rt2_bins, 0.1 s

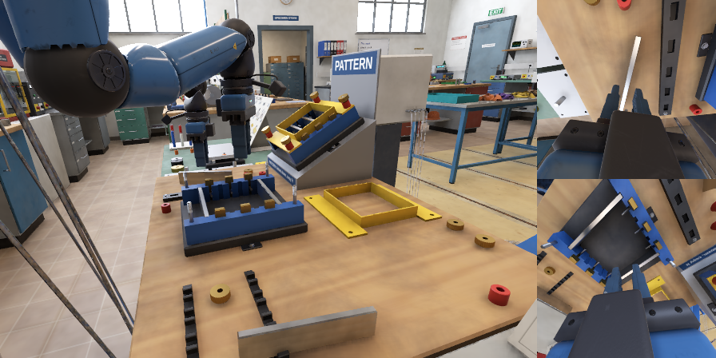R 394 -160 158, 1 1 -100, 89 45 1, 22. L 488 99 73, 0 0 -100, -82 -58 0, 27. Base. Camera -64 -588 313, 74 58 -34, 60 -80 -4

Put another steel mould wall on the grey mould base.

0 122 107 130 127 128 95 195 128 127 127 128 128 128 182 128 128 128
